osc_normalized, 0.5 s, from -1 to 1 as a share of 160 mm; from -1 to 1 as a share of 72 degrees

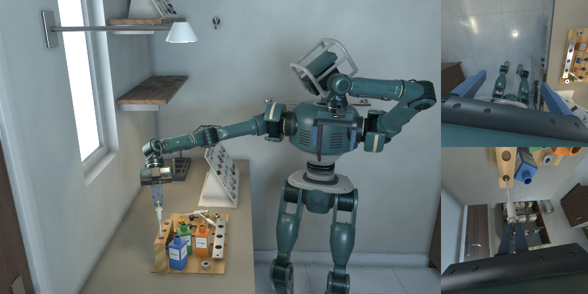R 656 -486 1069, 59 39 -70, -55 84 0, 6. L 411 68 1261, 0 0 -100, 0 -100 0, 110. Base. Camera 1659 134 1683, -88 -34 -34, -35 94 -1

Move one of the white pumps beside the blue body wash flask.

[0.007, 0.008, -0.053, 0.000, 0.000, 0.000, 0.99, 0.000, 0.000, 0.000, 0.000, 0.000, 0.000, -1.00, 0.000, 0.000, 0.000]
